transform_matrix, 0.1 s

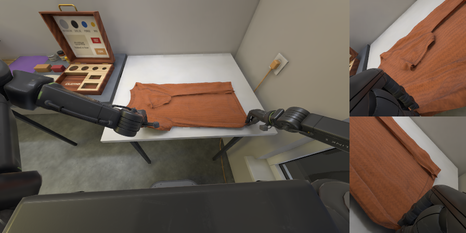R 412 -399 807, 0 0 -100, 99 14 0, 0, tips 13 31 106, 17 44 106, 3 43 106, -11 39 102, -23 40 92. L 407 121 850, 0 0 -100, -100 -9 0, 0, tips 13 -31 106, 19 -43 106, 4 -42 106, -10 -38 102, -23 -40 92. Base. Head -3 56. Camera 124 -5 1325, 56 -3 -83, -5 -100 0
right matrix: -0.143 0.990 0.000 0.412 0.990 0.143 0.001 -0.399 0.001 0.001 -1.000 0.807; gripper: 0.000; thumb: 0.013 0.031 0.106; index: 0.017 0.044 0.106; middle: 0.003 0.043 0.106; ring: -0.011 0.039 0.102; little: -0.023 0.040 0.092
left matrix: 0.092 -0.996 -0.002 0.407 -0.996 -0.092 0.002 0.121 -0.003 0.001 -1.000 0.850; gripper: 0.000; thumb: 0.013 -0.031 0.106; index: 0.019 -0.043 0.106; middle: 0.004 -0.042 0.106; ring: -0.010 -0.038 0.102; little: -0.023 -0.040 0.092
base: 0.000 0.000 0.000
head: -0.052 0.979

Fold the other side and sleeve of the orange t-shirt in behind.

right matrix: -0.134 0.991 -0.001 0.413 0.991 0.134 0.002 -0.400 0.003 0.000 -1.000 0.810; thumb: 0.015 0.054 0.097; index: 0.016 0.031 0.101; middle: 0.004 0.037 0.103; ring: -0.011 0.038 0.102
left matrix: 0.083 -0.997 -0.002 0.404 -0.997 -0.083 0.003 0.121 -0.003 0.002 -1.000 0.862; thumb: 0.015 -0.053 0.097; index: 0.017 -0.031 0.101; middle: 0.004 -0.036 0.103
